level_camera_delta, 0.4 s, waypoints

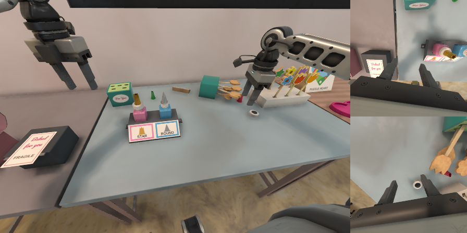R 307 271 420, 0 100 -1, 14 1 99, 62. L -284 168 329, 1 100 0, 100 -1 -3, 59. Base. Head -16 42. Camera 379, 0 67 74, 100 0 0

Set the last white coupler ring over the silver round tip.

R569546511501452499500 L491508498500497501500 B500500500
